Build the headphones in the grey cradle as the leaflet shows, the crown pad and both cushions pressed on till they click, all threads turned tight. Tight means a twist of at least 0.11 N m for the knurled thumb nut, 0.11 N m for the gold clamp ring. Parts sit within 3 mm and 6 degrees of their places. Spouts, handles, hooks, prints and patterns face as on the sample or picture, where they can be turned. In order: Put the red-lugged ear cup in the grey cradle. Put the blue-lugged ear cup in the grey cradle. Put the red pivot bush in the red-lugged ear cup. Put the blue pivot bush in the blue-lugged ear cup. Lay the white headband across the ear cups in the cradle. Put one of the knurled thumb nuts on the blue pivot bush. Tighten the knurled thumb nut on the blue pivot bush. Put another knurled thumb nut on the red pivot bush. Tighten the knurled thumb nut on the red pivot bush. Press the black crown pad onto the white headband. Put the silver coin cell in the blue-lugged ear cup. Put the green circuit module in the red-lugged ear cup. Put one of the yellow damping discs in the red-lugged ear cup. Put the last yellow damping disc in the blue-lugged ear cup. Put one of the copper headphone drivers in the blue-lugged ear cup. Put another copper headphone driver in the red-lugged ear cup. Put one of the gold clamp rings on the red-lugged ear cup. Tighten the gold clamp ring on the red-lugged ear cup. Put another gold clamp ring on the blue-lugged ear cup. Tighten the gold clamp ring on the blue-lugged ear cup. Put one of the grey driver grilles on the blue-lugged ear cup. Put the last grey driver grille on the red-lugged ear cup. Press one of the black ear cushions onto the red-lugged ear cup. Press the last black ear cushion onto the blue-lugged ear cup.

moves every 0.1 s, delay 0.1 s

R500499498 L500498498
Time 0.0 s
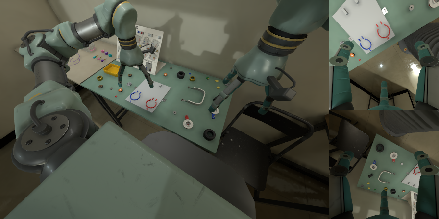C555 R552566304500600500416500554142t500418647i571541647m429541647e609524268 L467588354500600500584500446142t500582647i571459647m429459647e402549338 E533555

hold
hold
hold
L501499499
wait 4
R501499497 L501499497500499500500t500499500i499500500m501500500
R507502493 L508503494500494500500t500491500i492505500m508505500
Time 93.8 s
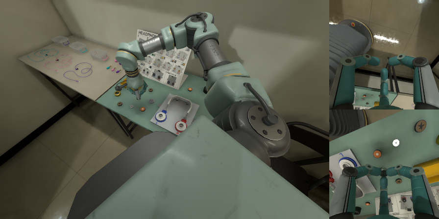C555 R462620356500600500472500596015t500484633i512507633m486507632e531542362 L382597226500600500404500472022t500519633i517490632m483491633e375553157 E459555

R498499499500481500500t500506496i495496496m505495496
Ri495496497
hold
R501499499
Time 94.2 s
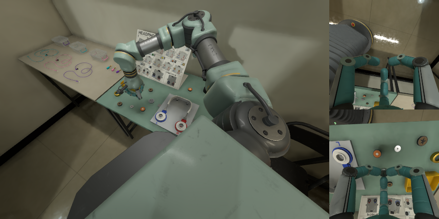C555 R461620355500600501451500587015t500484633i512507633m486507632e528541361 L382597226500600500404500472022t500519633i517490632m483491633e375553157 E459555

hold
B500502497
B500506486
B501513471
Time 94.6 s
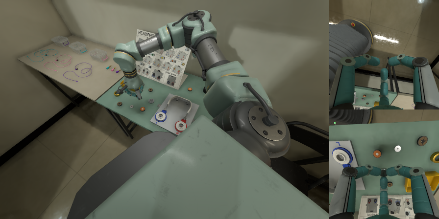C555 R461620355500600501451500587015t500484633i512507633m486507632e528541361 L382597225500600500404500472022t500519633i517490632m483491633e375553157 E459555

B502521456
B502527444
B503532434
B504535427
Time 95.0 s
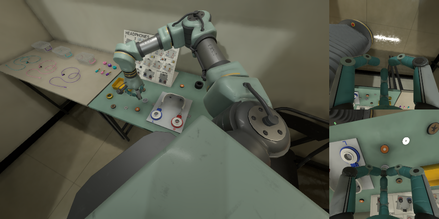C555 R461620355500600500451500587015t500484633i512507633m486507632e526541363 L382597225500600500404500472022t500519633i517490632m483491633e378553155 E459555

B504536423
B504535424
B503533428
R502499501 B503530435
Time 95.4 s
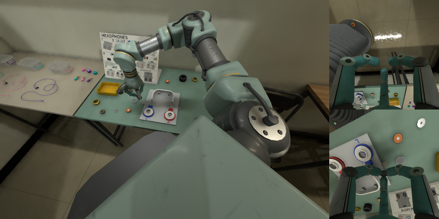C555 R461620355500600501451500587015t500484633i512507633m486507632e526541363 L382598226500600500404500472022t500519633i517490632m483491633e379553156 E459555

B502526445
B502520458
B501513473
B500505488
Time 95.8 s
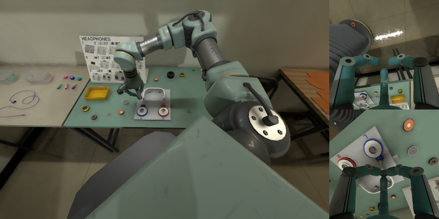C555 R461620356500600501451500587014t500484633i512507633m486507632e528541363 L383598226500600500404500472022t500519633i517490632m483491633e377553157 E459555

hold
hold
hold
hold
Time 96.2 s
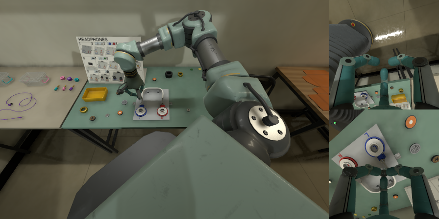C555 R461620355500600500452500587014t500484633i512507633m486507632e528541361 L383597226500600500404500472022t500519633i517490632m483491633e375553157 E459555

hold
R502505500500493500500
R504511502499486500500
R506518503499479500500
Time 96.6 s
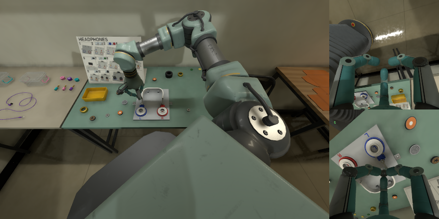C555 R461621356500600501448500586014t500484633i512507633m486507632e528541361 L382598226500600500404500472022t500519633i517490632m483491633e375553157 E459555

R505519503500477500500
R504516502500481500500 L502498500
R503511501500488500500
R503506500500494500500
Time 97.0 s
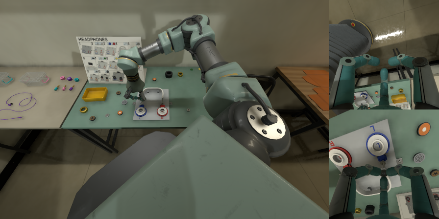C555 R462627356501600500429500571014t500484633i512507633m486507632e528544361 L382597225500600500404500472022t500519633i517490632m483491633e375553157 E459555

hold
hold
hold
Rt500507495i496496496
hold
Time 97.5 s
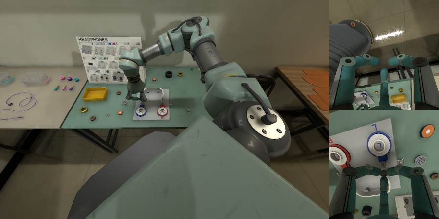C555 R462629357501600500427500568014t500484633i512507633m486507632e528545362 L383597226500600500404500472022t500519633i517490632m483491633e375553157 E459555

hold
hold
hold
hold
hold
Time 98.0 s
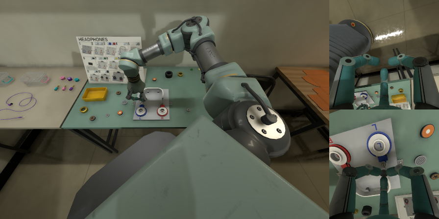C555 R462628357501600500427500568015t500484633i513507633m486507632e528545362 L383597226500600500404500472022t500519633i517490632m483491633e375553157 E459555

hold
R501499500
R502500501
Ri497496497
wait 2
R502506499500500501500
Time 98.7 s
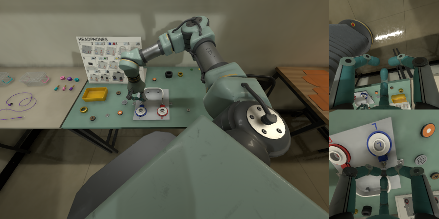C555 R463629357501600500427500568015t500484633i513507633m486507632e528545362 L383597226500600500404500472022t500519633i517490632m483491633e375553157 E459555

R503513499
R503517499
R502515499
R501510499
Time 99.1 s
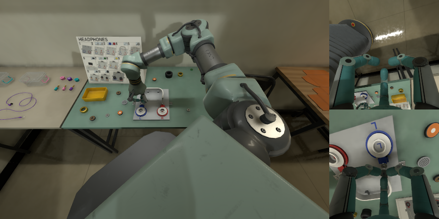C555 R463633357500600500427500568015t500484633i513507633m486507632e529547362 L383597226500600500404500472022t500519633i517490632m483491633e375553157 E459555

R501506499
R501504500
R501504500
R501504500
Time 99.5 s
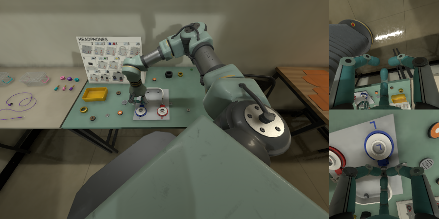C555 R463636357500600500427500568015t500484633i513507633m486507632e528549362 L383597226500600500404500472022t500519633i517490632m483491633e375553157 E459555

R501504500
hold
Ri495495497m506495496
Ri494495496m507494495
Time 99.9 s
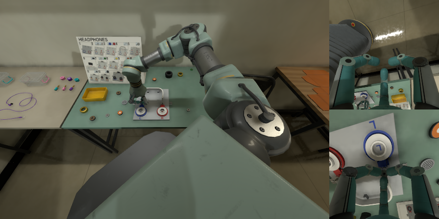C555 R463637357500600500427500568015t500485632i513507632m486507632e528550362 L382597226500600500404500472022t500519633i517490632m483491633e375553157 E459555

Rt500507495i493494495m508493494
hold
R501502499500502500500t500509494i491494494m509493493
R501502499500509500500t500510494i490493494m510492493
R502502500500519500500
R502502500500534500500
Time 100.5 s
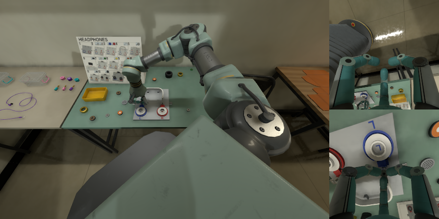C555 R463637357500600500429499570015t500484632i513507632m486507632e528550362 L382597226500600500404500472022t500519633i517490632m483491633e375553158 E459555

R502503500500546500500
R502503500499558500500m510492492
R502503500499565500500
R502503500499570500500
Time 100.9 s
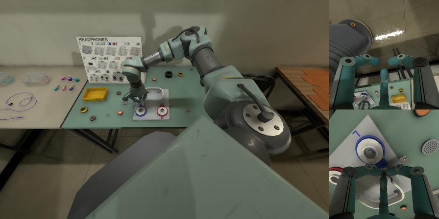C555 R463637357500600500468500595015t500484632i513506632m486506632e529552362 L382597226500600500404500472022t500519633i517490632m483491633e375553158 E459555

R502504500500572500500
R502504500500572500500
R502504500500572500500
R502503500500572500500
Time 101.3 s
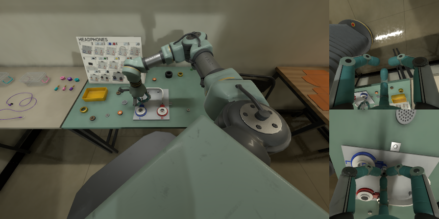C555 R463637357499600500547500588015t500484632i513506632m486506632e530557362 L382597226500600500404500472022t500519633i517490632m483491633e375553158 E459555

R502503500500572500500
R502504500500572500500
R502504500499572500500
R502504500499572500500
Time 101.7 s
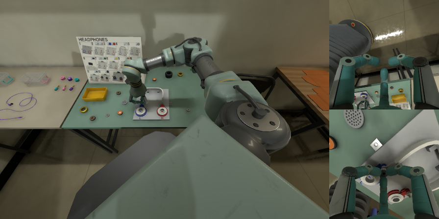C555 R463637357499600500597500524015t500484632i513506632m486506632e532561362 L382597226500600500404500472022t500519633i517490632m483491633e375553158 E459555

R502504500499572500500
R502503500500572500500
R502503500500572500500
R502504500500572500500
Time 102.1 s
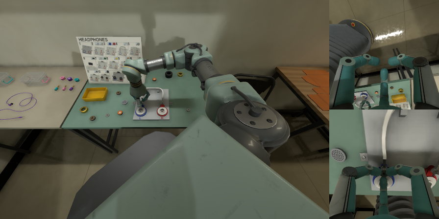C555 R463637357499600500583501444015t500484632i513506632m486506632e533567361 L382597226500600500404500472022t500519633i517490632m483491633e375553158 E459555

R502504500500572500500
R502504500499572500500
R502504500499572500500
R502504499499572500500
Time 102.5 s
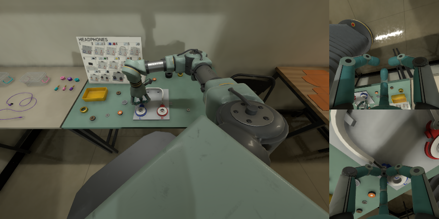C555 R463637357499600500514501401015t500484632i513506632m486506632e534572360 L382597226500600500404500472022t500519633i517490632m483491633e375553158 E459555

R502504499500572500500
R501504499500572500500
R501504499499572500500e498518494
R501504499499572500500e498511496
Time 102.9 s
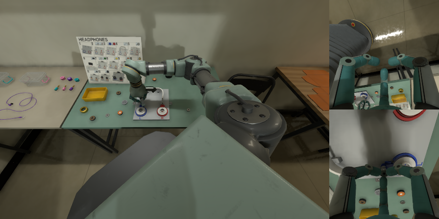C555 R463637357499600501436500423015t500484632i513506632m486506632e534578358 L382597226500600500404500472022t500519633i517490632m483491633e375553158 E459555

R502504500499569500500m511493493e498509497
R502504499500549500500
R502504499500527500500
hold
